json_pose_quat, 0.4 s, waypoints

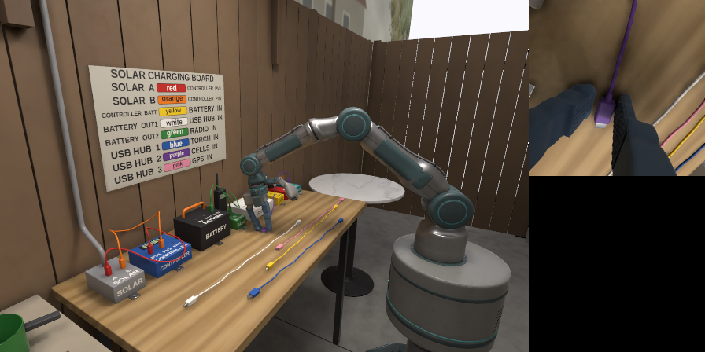R 547 304 15, -24 -8 -97, -85 -46 25, 26. Base. Camera -148 1096 513, 64 -72 -27, -74 -67 0
{"arm": {"position": [0.547, 0.304, 0.015], "rotation": [0.097, 0.851, -0.511, -0.080], "gripper": 0.026}, "base": [0.000, 0.000, 0.000]}

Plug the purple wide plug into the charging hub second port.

{"arm": {"position": [0.547, 0.304, 0.009], "rotation": [0.097, 0.851, -0.511, -0.079], "gripper": 0.000}}
